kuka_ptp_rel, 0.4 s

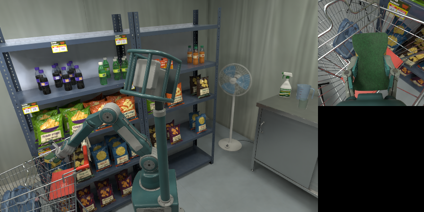R joints 3 26 106 72 -17 116, 654 -86 984, 75 -31 -58, -34 -94 6, 42. Base. Camera -83 1017 1782, 3 -92 -39, -100 0 -6

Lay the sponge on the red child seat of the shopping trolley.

PTP_REL {A1 -1.72, A2 10.08, A3 -9.96, A4 21.32, A5 -9.48, A6 -6.14}
GRIP(40.4)
